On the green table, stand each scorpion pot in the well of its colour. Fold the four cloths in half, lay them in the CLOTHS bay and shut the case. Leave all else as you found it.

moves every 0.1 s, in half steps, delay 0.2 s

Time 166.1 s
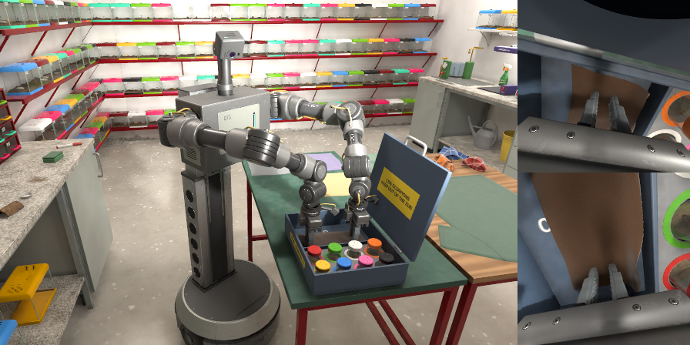C525 R545697516500600500518500402019e500593492 L588697524500600500519500402019e588593577

R496502517 L498502516
R496502517 L498502516
R498502518 L496500516
R498502518 L496502516
R498502518 L499502514
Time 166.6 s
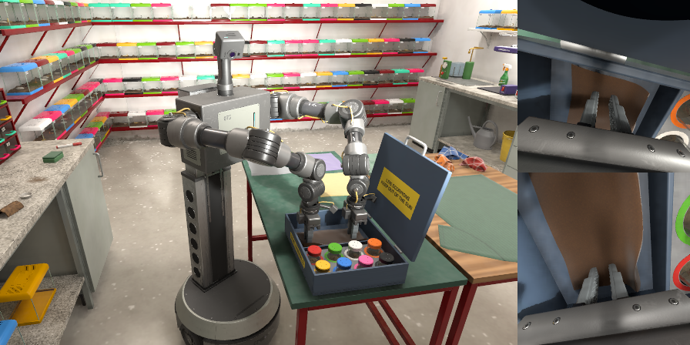C525 R544697520500600500518500402019e501593493 L588697528500600500519500402019e590592580

R496502516 L499500512
R497502512 L497502512
R498502510 L498502510
R498502508
hold
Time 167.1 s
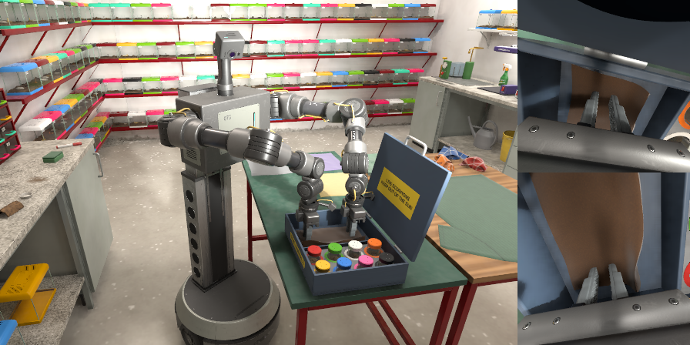C525 R544697523500600500518500402019e502593494 L587697531500600500519500402019e592592582

hold
L500502502
hold
hold
hold
R500494502500498500500 L502492500500502500500
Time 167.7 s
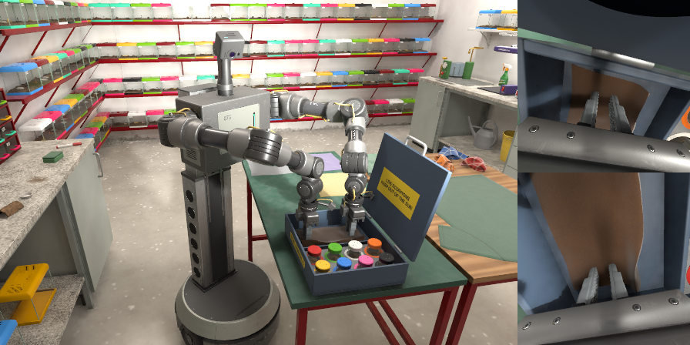C525 R544697524500600500518500402019e502593494 L587697532500600500519500402019e592592582

R500486502 L502486500
R501482496 L501482494
R502484490 L501484488
R504492483 L502490482
R503498478 L505496479
R504500476 L505500479
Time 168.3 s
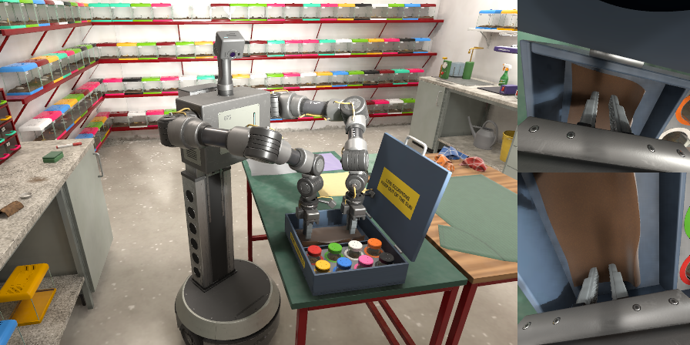C525 R544694523500600500519500402019e501591493 L587694531500600500518500402019e591590581

R505500481 L503500480
R503500488 L501500488
hold
hold
hold
